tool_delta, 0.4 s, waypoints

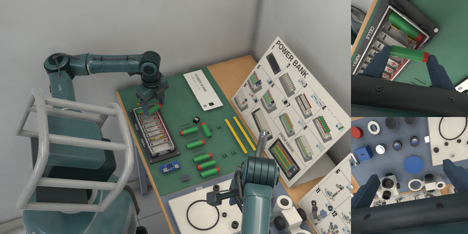R 153 855 415, 0 100 0, -36 0 93, 110. L -88 1064 966, 0 100 0, 72 0 69, 64. Base. Camera 1125, -1 76 65, 100 1 0

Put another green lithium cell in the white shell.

R500500500 L517478501500501545491 B500500500
